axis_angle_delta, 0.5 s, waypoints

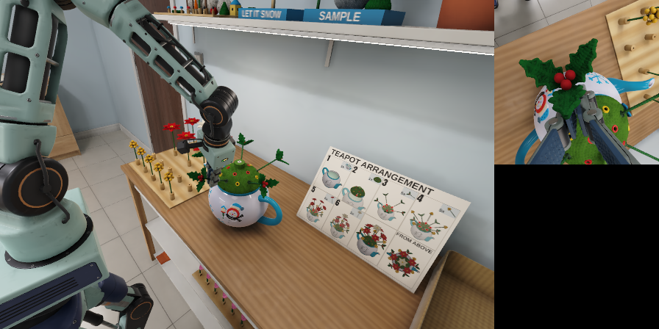R 422 -1 239, 9 34 -94, 3 94 34, 2. Base. Camera 136 -513 666, 54 65 -53, 78 -62 4

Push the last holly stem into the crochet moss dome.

position: 0.5 0.1 -0.3; rotation: 0.08 -0.96 -0.25 0.1; gripper: 0.0
base: 0.0 0.0 0.0
